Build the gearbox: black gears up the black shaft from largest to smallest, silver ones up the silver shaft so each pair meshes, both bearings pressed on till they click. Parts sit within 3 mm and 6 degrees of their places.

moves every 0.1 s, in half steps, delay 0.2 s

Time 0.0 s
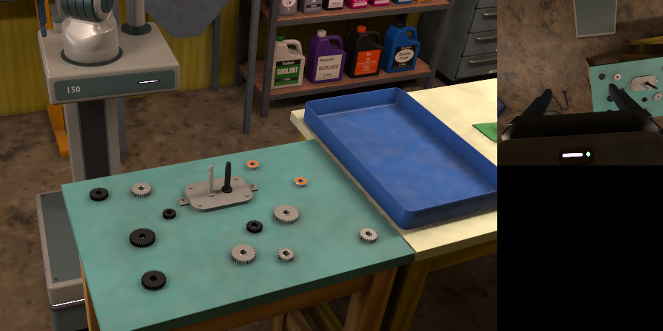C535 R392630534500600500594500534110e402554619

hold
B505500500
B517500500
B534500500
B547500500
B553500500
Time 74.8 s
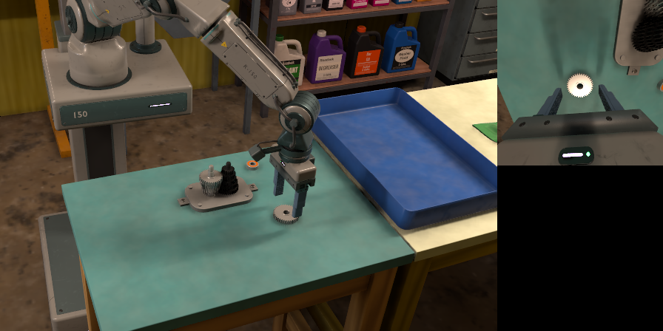C535 R535710511500600500454500589071e468603540

R500534500e502524488
R498524498e502516492
R500510500e502506498
Re500500500
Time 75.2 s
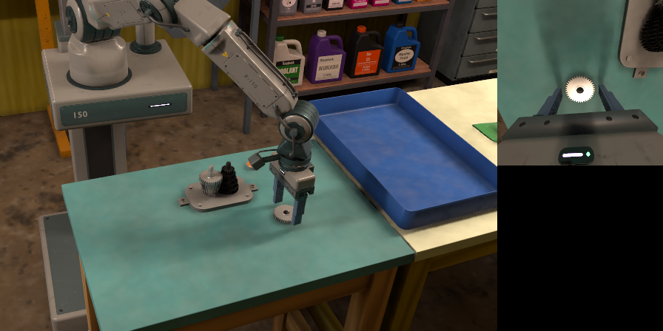C535 R535715511499600500454500589071e468607538

hold
R500500500500500498460
R500500500500500500460
R500500500500500500460
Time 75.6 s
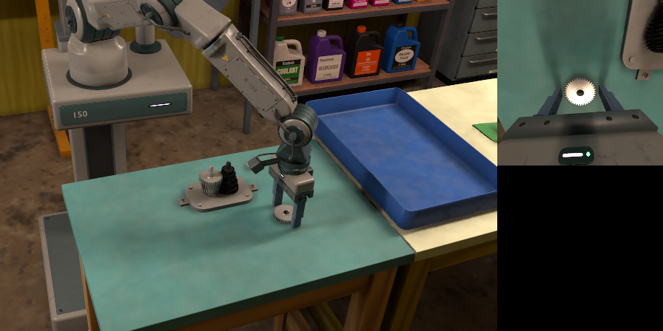C535 R535717511500600500454500589071e469608538

R500498500500500500490
R500498500500500500490
R500498500500500500490
hold
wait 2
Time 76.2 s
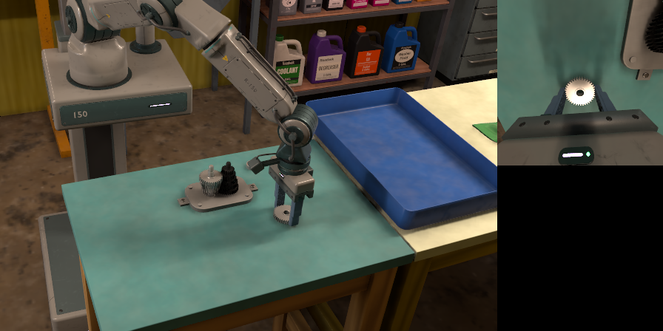C535 R535717511500600500454500589054e469608538

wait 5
R500478500
R498456500
R488434504500502500500
R474422508500504500500
R456420513500506500500
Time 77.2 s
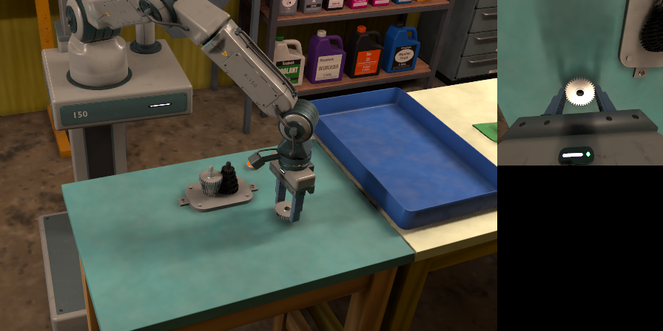C535 R535713511500600500454500589054e468605538

R438428521502506500500
R424444525502508500500
R416460527500508500500
R410474528500508502500
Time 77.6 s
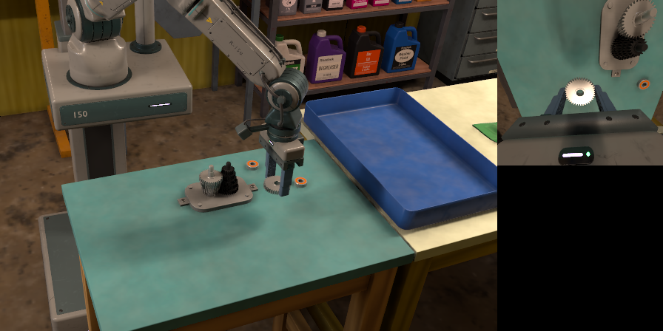C535 R526697514500600500457500591054e458591543

R407486530502508502500
R410498528502506500500
R418506527500506500500
R436508521
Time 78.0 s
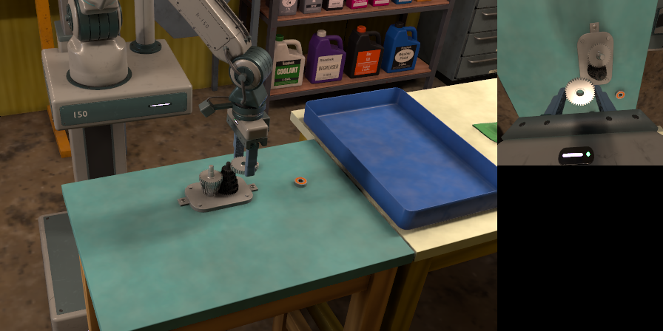C535 R507691520500600500463500593054e446577549

R456506515
R476504508
hold
R500498500500502500500
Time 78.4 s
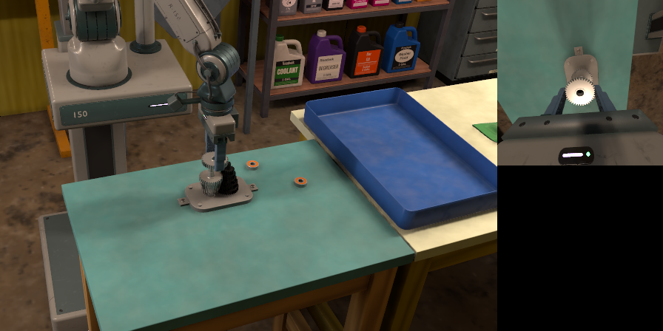C535 R493693524500600500466500594054e438572553

hold
hold
R500504498
R500510498
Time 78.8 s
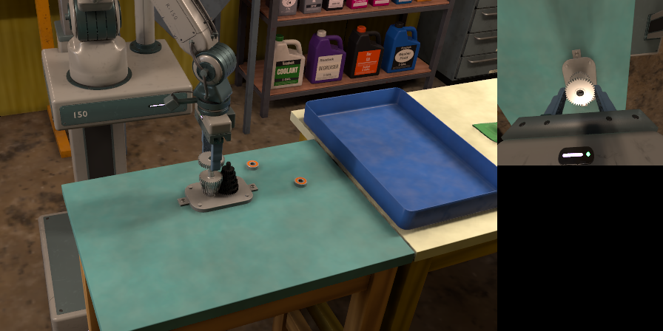C535 R492693525500600500466500594054e438571553

R500514500
R498514500
R498514500
R500516500
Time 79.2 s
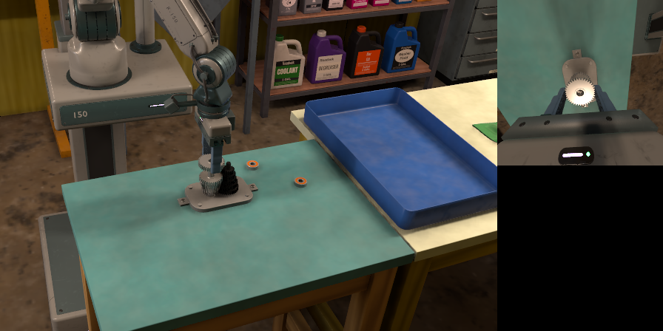C535 R492694525500600500467500594054e439572552

R502516502
R500516502
R498518500
R500518500
